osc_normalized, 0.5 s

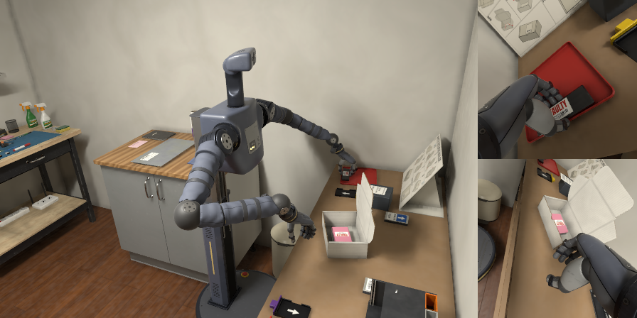R 388 -218 955, -1 0 -100, 45 89 0, 35, tips 15 22 125, 21 72 125, 4 72 126, -12 72 121, -28 75 109. L 413 632 823, -6 -1 -100, -99 -11 6, 38, tips 16 -16 124, 21 -68 126, 4 -69 125, -13 -68 122, -27 -66 109. Base. Camera 730 -1289 1789, -43 81 -41, 89 44 -7

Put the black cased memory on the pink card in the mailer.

[0.000, 0.000, 0.000, 0.000, 0.000, 0.000, 0.28, 0.000, 0.000, 0.000, 0.000, 0.000, 0.000, 0.000, 0.000, 0.000, 0.000, 0.000, 0.000, 0.000, 0.000, 0.000, 0.000, -0.001, 0.135, 0.000, 0.000, 0.000, 0.53, 0.000, 0.000, 0.000, -0.005, 0.018, -0.004, 0.000, 0.012, 0.003, 0.000, 0.000, 0.000, 0.000, 0.011, 0.000, 0.000, 0.000, 0.000]
